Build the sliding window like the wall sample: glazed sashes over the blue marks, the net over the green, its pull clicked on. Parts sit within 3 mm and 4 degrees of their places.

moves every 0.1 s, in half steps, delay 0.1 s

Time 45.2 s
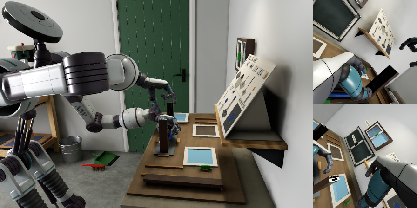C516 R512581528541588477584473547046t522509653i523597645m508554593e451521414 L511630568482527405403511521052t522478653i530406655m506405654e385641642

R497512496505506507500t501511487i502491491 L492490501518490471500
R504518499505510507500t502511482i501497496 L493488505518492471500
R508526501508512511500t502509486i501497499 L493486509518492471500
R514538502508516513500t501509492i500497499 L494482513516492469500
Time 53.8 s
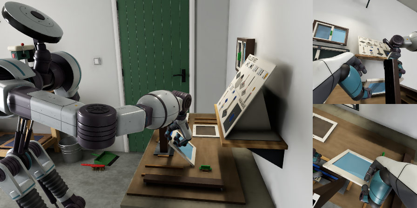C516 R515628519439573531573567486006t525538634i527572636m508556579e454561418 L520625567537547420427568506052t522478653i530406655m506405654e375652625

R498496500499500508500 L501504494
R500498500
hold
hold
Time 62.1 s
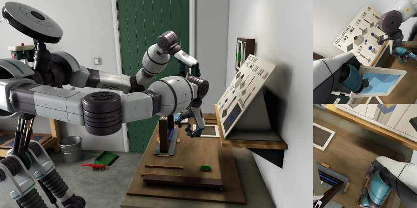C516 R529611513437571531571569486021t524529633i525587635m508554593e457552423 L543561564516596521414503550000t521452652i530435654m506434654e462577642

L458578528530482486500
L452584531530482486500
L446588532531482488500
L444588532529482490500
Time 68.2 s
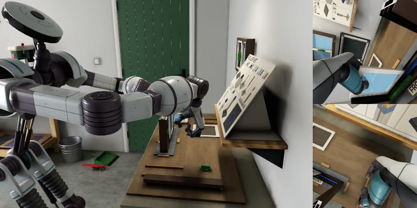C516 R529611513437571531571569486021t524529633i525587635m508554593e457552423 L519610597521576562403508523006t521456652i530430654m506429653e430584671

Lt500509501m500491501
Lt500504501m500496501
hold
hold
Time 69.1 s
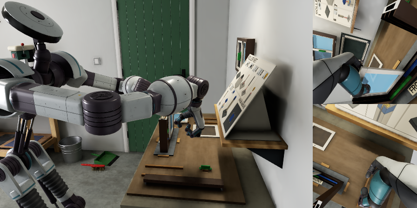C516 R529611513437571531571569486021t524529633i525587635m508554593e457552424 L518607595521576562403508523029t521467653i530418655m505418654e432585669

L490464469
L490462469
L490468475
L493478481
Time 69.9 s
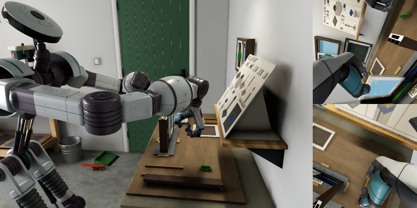C516 R529611513437571531571569486021t524529633i525587635m508554593e457552423 L515597587521576562403508523029t521467653i530418655m505418654e440586662

hold
Rt501497504i499505506m500500505
Rt500486515i500518516m499504524
Rt501472519i501533518m498529550
Rt499464514i503532511m497567554
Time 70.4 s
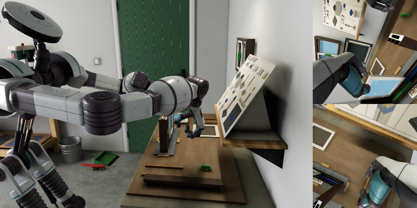C516 R529611512437571531571569486047t525516647i524607651m507558619e457552423 L515597586521576562403508523029t521467653i530418655m505418654e440586662

Rt499471504i506523502m499564535
Rt497484499m500546511
Rm500521500
Rm500510500
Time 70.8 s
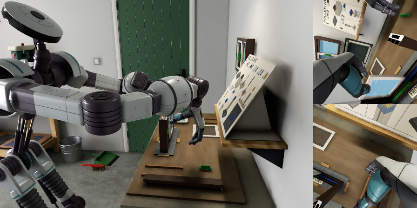C516 R529611512437571531571569486119t522487652i530630653m506626655e457552423 L515597587521576562403508523029t521467653i530418655m505418654e440586662

hold
Rt500499500 Lt500501500i500498500
Lt500509502i499487502m501507496
Lt500526502i496472502m501522475
Lt500539500i494461499m502526455
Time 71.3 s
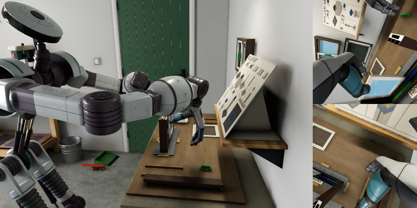C516 R529611512437571531571569486119t522486652i530630653m506630655e457552423 L515597587521576562403508523040t521476655i529404657m505428647e440586662

Lt501533498i493470497m503519452
Lt500524496i495480496m502504468
Lm500502486
Lm500501493
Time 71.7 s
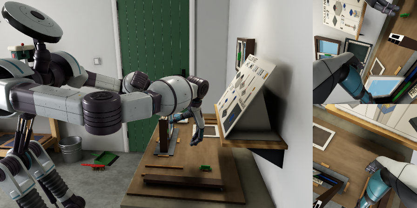C516 R529611512437571531571569486119t522486652i530630653m506630655e457552423 L515597587521576562403508523081t521510653i522372653m508445599e440586662

Lm500501495
Ri500498501 Li500501500
R497492505500504500500t500504501i500492501m500496500 L506496501500504502500t501497501i500504501
R494480513500510500500t500507502i500489501m500493500 L514492502501508504500t501493502i500506501
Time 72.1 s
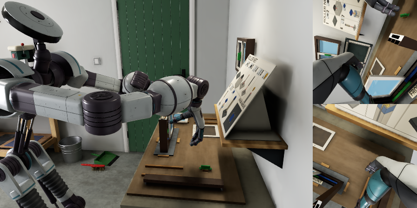C516 R528610513437571532571569485119t522487652i530627654m506630655e457552423 L516597586521576562403508524082t521513652i522377655m508446593e440586663

R489462524500518498500t500510501i500488500m500490500 L525484503501514506500t500490501i499506500
R483450535502524498500t500511501i500490500m500489500 L535478505501520508500t500489501i500506499
R479440539502528498500t500511500i500490500m500489500 L539474506501524510500t500489500i500504498e498468516
R480438541500532498500t499510500i500489500m500489500 L541474506500526512500t500490500
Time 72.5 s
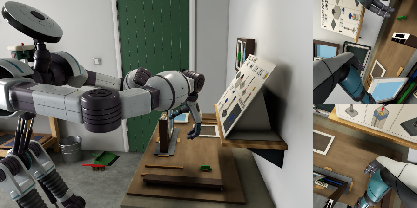C516 R526602519443571541569569476097t522498654i530613655m506618655e457547422 L522593587524576560406503535065t522502654i521387657m508446593e440581665

R480442543500534498500t500510500i500489500m500489500 L541474504498528512500t500490500i500503499
R482448545502536498500t500510500i500489500m500489500 L539476503498526512500t500491499i500506500
R484452543502536498500t500509500i500490500m500489500 L537478503497524510500t500491495i500509496
R485456538501534496500t500509500i500495500m500489500 L535482501495524511500t501490488i501511490
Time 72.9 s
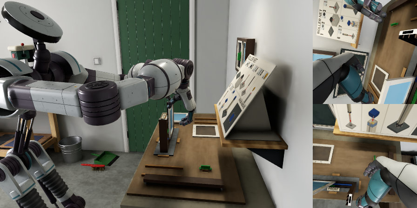C516 R523589529457572554561567459071t522511654i530600655m506604655e457541422 L531588588528579555415494552050t522490653i522392655m508446593e441576666

R485462538499534494500t500509500i500496500m500495500 L531484502495522511500t502490484i502510486
R485468538499534494500t500507500m500495500 L526486500495522511500t502493486i503509484
R487476536501532496500t500501500i500496500m500498500 L522494499495520511500t501493491i502509490
R490482532501528496500i500499500 L520496499495518511500t500492495i500504495
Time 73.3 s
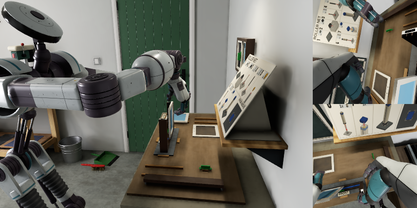C516 R521582538476574563552565444055t522520654i530594655m506596655e458536424 L537585587530582548426489566031t524478637i525407638m508446593e442574666

R493488523501522496500t500502500m500499500 L516498498497514508500t500496498i500503499
R496490517501516496500t500505499i500498499m500498499 L510498499497510505500t500499499i500503500
R497494508500510498500t500510498i500495499m500497499 L506500499
R499496504500504500500t500501500i500501500m499500500 Lt500498500
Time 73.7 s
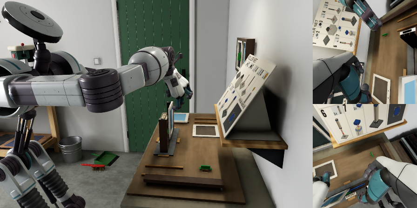C516 R520579543488574566544564437050t522522653i530592654m506594654e458534425 L540584587530585543433487573023t524473633i525412635m508446593e442574666

Rm500501501 Lt500498499i500502499m500500499
Lt501494498i501505498m500500497
Rt500498500 Lt500499500i500499500m500499500
Li500499501m500500501 B500501500
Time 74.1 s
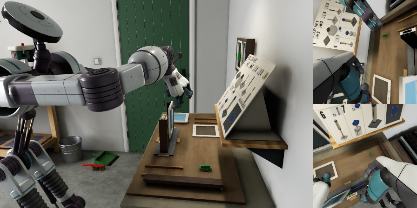C516 R520579543489574567544564437051t521522653i530594654m506594655e458534426 L540584587530585543433487573018t524469632i526416634m508446591e442574666

B499504500
B498508500
B497511500
R499500504 B497515500
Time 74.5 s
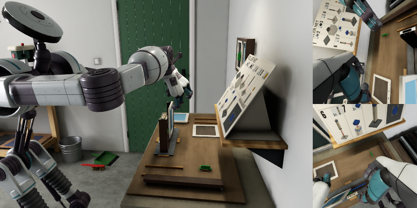C516 R520579546489574567544564437052t521522653i530594654m506594655e458534428 L540584589530585543433487573020t524470633i525414635m508446593e442574669

B496519499
B495522499
B494525499
B493528500
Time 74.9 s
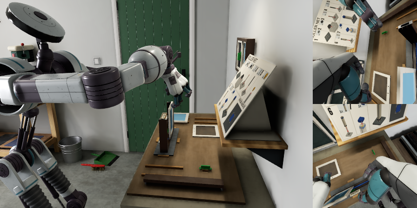C516 R519579554489574567544564437052t521522653i530594654m506594655e457534438 L540584597530585543433487573020t524470633i525414635m508446593e442574678

B493531500
L498500502 B493533500
B492534499
B492536499
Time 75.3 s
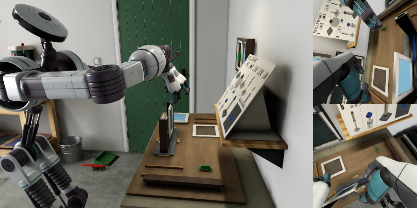C516 R518579568489574567544564437052t521522653i530594654m506594655e457534452 L539584611530585543433487573020t524470633i525414635m508446593e441574692

B492537499
B491538499
B491538499
B491539499
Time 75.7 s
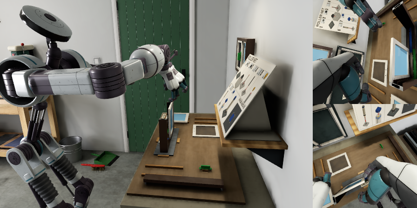C516 R517579584489574567543564436052t521522653i530594654m506594655e455534469 L538584627530585543433487573020t524470633i525414635m508446593e441574709

B491538500
B491537500
B492536499
B492535499
